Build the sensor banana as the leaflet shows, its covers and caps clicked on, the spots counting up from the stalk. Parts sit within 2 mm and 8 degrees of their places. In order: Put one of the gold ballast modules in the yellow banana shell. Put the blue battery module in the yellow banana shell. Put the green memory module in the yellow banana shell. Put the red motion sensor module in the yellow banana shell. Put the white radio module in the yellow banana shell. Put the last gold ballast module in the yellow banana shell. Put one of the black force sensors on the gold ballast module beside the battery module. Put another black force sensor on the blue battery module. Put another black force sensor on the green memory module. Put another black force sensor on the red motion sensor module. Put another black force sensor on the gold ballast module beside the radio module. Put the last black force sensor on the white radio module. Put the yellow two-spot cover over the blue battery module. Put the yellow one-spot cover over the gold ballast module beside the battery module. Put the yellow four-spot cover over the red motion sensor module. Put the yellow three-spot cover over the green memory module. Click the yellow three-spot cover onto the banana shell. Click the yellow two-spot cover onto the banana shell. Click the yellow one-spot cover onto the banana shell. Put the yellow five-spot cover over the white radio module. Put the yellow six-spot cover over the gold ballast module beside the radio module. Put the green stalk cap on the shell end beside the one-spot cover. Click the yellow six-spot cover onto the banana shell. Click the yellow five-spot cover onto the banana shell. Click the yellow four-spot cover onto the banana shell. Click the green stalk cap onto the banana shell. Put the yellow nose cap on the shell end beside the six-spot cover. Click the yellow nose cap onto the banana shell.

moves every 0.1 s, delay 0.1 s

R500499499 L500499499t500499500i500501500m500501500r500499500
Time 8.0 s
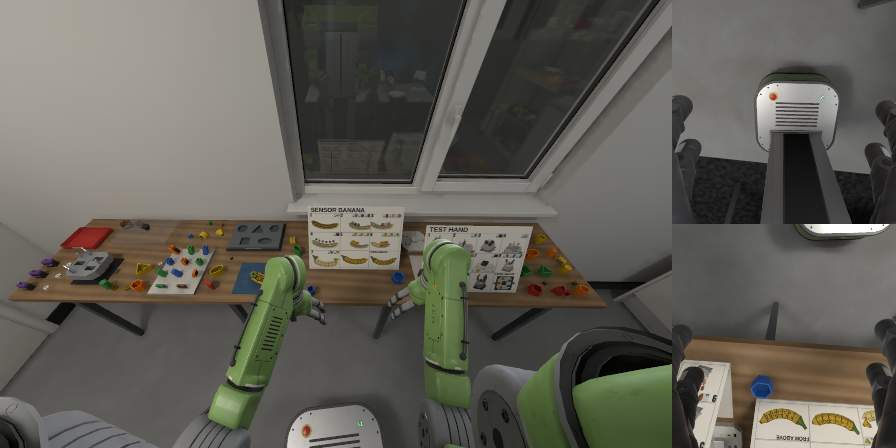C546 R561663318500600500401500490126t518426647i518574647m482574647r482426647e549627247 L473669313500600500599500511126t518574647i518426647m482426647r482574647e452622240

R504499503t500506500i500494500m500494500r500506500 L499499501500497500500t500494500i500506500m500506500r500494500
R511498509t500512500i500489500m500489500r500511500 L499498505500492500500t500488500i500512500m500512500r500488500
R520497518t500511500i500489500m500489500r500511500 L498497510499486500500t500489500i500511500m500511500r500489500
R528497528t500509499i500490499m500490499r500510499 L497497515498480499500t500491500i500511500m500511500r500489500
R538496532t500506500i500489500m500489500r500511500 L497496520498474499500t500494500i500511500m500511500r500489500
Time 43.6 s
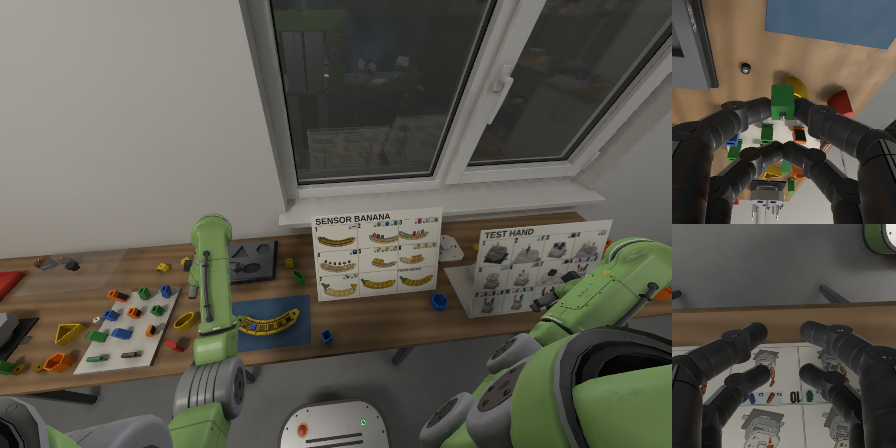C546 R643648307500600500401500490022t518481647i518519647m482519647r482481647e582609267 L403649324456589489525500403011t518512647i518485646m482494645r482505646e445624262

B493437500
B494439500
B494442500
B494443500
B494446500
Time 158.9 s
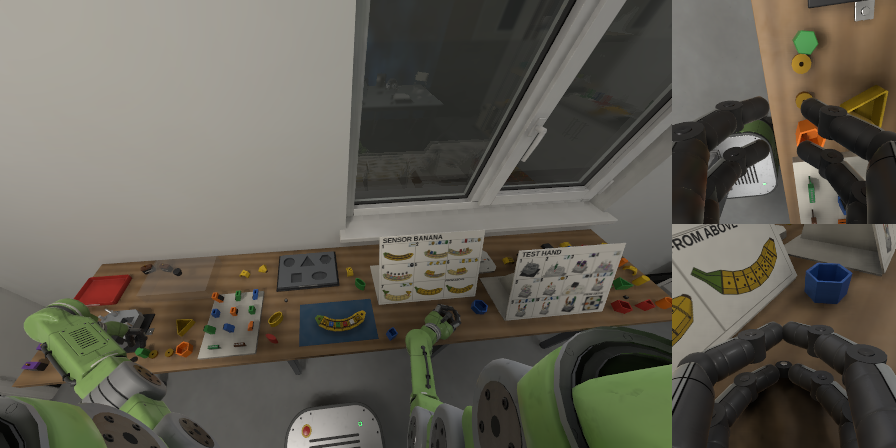C546 R614719337574538556561500420000t518493646i518506646m482511647r482488647e549647245 L344690295500600500505500600022t518519647i518481647m482481647r482519647e411618257

Rt500488501i500513501m500509500r500492500
Ri500511501m500509500r500492500
Rm500506500
Rm500502500r500498500
hold
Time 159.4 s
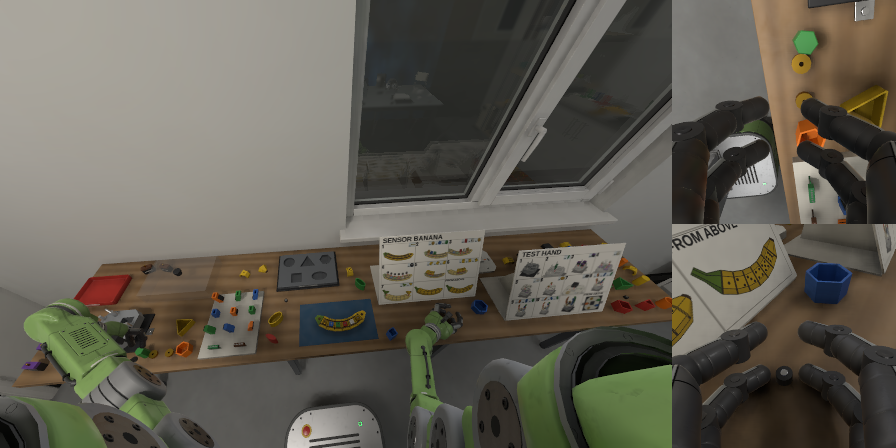C546 R614719337574538556560500420023t518480647i518519646m482520647r482480647e549647245 L344690295500600500505500600022t518519647i518481647m482481647r482519647e411618257

hold
R501499500499500502500
R502498500497500504500
R503498500495500507500
R504497501493500509500
R504497502492500511500
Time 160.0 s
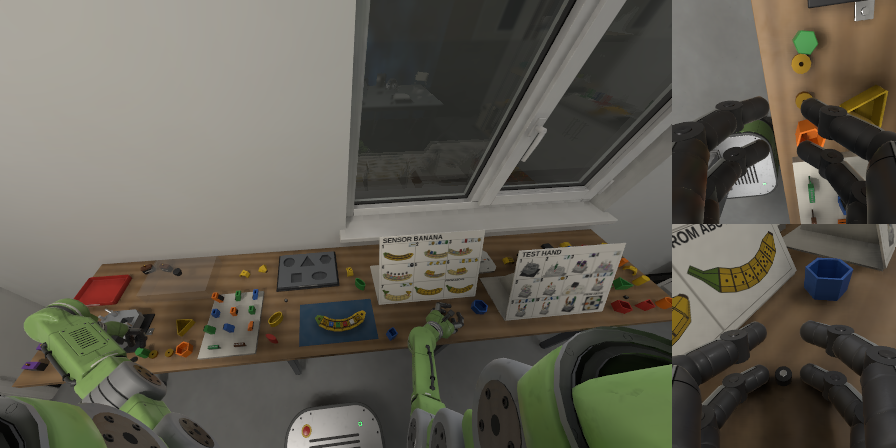C546 R615719337571546553560500420023t518480647i518520646m482520647r482480647e549647243 L344690295500600500505500600022t518519647i518481647m482481647r482519647e411618257

R505497502491500512500
R504498502490500513500
R503499502490500514500
R503500502490499514500
R503499502489499514500
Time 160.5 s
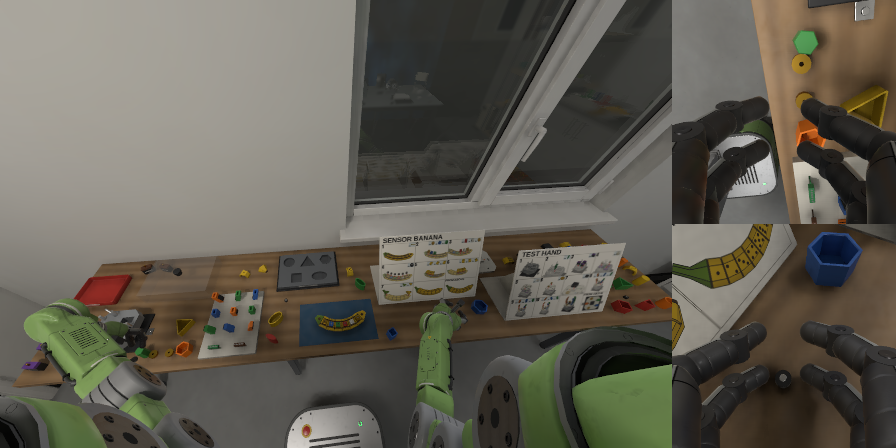C546 R616719338557570543560500420023t518480647i518520646m482520647r482480647e551644248 L344690295500600500505500600022t518519647i518481647m482481647r482519647e411618257

R503499502488500516500
R504500503487500517500
R504500502487500517500e519495528
R504500502489500515500
R503499501491500512500
